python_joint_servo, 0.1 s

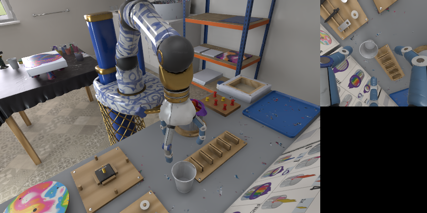R joints 16 42 -2 61 1 77 -133, 610 -172 188, 1 -1 -100, -42 91 -1, 103, tips 0 -60 147, 51 29 147, -51 30 147. Torso joints 508. Camera 887 -426 570, -66 49 -56, 63 77 -7
arm.servo_j([0.279, 0.726, -0.040, 1.070, 0.022, 1.338, -2.313])
arm.gripper.move(0.103)
arm.move_thumb(0.000, -0.060, 0.147)
arm.move_index(0.051, 0.029, 0.147)
arm.move_middle(-0.051, 0.030, 0.147)
torso.move(0.508)

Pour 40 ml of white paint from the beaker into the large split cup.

arm.servo_j([0.282, 0.671, -0.046, 1.102, 0.023, 1.368, -2.322])
arm.gripper.move(0.104)
arm.move_index(0.051, 0.030, 0.147)
